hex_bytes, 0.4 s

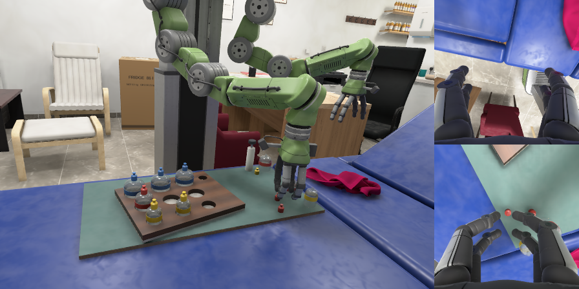R 207 354 656, -1 100 0, 1 0 100, 19, tips 19 -18 146, 18 17 146, -18 17 146, -18 -18 146. L 546 249 1115, 0 100 0, -84 0 -54, 126, tips 18 74 147, 18 -74 147, -18 -74 147, -18 74 147. Base. Camera 1134, 3 34 94, 100 -7 0

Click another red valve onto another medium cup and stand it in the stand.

77D81F8E1800800800D92800800800800800800800800800800800800800800800800800800000800800800800800800800800800800800800800800800
